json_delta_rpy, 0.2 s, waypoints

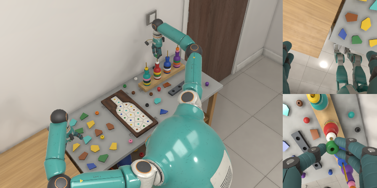R 473 -617 225, 1 1 -100, 78 -63 0, 12, tips 0 -13 145, 12 16 146, -12 16 146. L 476 240 252, 0 0 -100, 0 -100 0, 126, tips 0 75 145, 12 -74 147, -12 -74 147. Base. Camera -272 726 1434, 39 -58 -71, -86 -51 -4

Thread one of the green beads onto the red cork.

{"right": {"position": {"x": 0.0, "y": 0.0, "z": -21.0}, "rotation": {"roll": 0.0, "pitch": 0.0, "yaw": -0.1}, "grip": 0.00, "thumb": {"thumb_x": 0.0, "thumb_y": 11.0, "thumb_z": -4.9}, "index": {"index_x": 0.0, "index_y": -10.7, "index_z": -4.0}, "middle": {"middle_x": 0.0, "middle_y": -8.5, "middle_z": -3.0}}, "left": {"position": {"x": 0.2, "y": -0.1, "z": 0.0}}}
